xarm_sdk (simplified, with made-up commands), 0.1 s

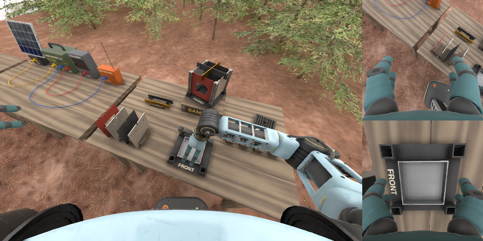R 366 -50 65, 6 16 -99, 94 -34 0, 112, tips 19 -76 125, 19 76 125, -19 76 125, -19 -76 125. L 271 441 381, 58 14 -80, 32 -95 6, 112, tips 19 66 131, 19 -66 131, -19 -66 131, -19 66 131. Base. Camera 126 2 596, 60 0 -80, 1 -100 0
right.set_servo_cartesian([366.0, -50.5, 64.9, -180.0, -9.9, 69.9])
right.set_gripper_position(850)
right.move_thumb(18.6, -75.8, 125.5)
right.move_index(18.6, 75.6, 125.1)
right.move_middle(-18.6, 76.4, 125.1)
right.move_ring(-18.6, -75.8, 125.4)
left.set_servo_cartesian([271.2, 441.4, 381.3, 176.1, -36.2, 20.7])
left.set_gripper_position(850)
left.move_thumb(18.6, 66.1, 131.0)
left.move_index(18.6, -66.2, 131.0)
left.move_middle(-18.6, -66.2, 131.0)
left.move_ring(-18.6, 66.2, 131.0)
base.move(0.0, 0.0, 0.0)

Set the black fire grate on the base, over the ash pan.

right.set_servo_cartesian([365.9, -50.7, 70.4, -180.0, -9.9, 69.9])
right.move_thumb(18.6, -63.7, 131.4)
right.move_index(18.6, 65.6, 131.1)
right.move_middle(-18.6, 63.4, 131.1)
right.move_ring(-18.6, -63.8, 131.4)
left.set_servo_cartesian([271.1, 441.3, 381.4, 176.1, -36.3, 20.7])
